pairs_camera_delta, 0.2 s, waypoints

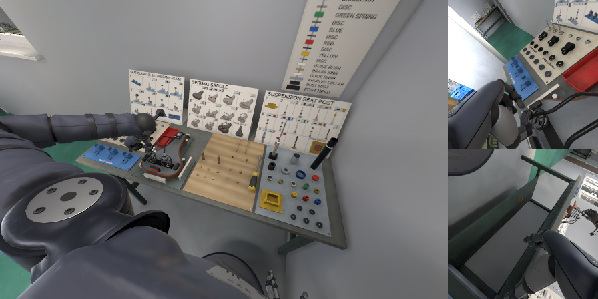R 233 501 552, 52 -41 75, -86 -21 47, 96, tips 15 -12 123, 21 106 124, 4 106 125, -13 107 122, -28 104 102. L -365 0 695, 1 65 76, 93 27 -24, 4, tips 18 -33 106, 18 -60 108, 7 -43 74, -10 -41 65, -22 -39 60. Head 32 49. Camera 1448, 0 -66 -75

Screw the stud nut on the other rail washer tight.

R: position x=+0 y=+0 z=+0 thumb thumb_x=+0 thumb_y=+0 thumb_z=+0 ring ring_x=+0 ring_y=+0 ring_z=+0 | L: position x=+2 y=+2 z=+0 rotation rx=-0.5 ry=-17.5 rz=-19.9 grip=-4 thumb thumb_x=+0 thumb_y=-5 thumb_z=+0 index index_x=+0 index_y=+5 index_z=+0 middle middle_x=+0 middle_y=+0 middle_z=+0 ring ring_x=+0 ring_y=+1 ring_z=+1 little little_x=+0 little_y=+0 little_z=+0
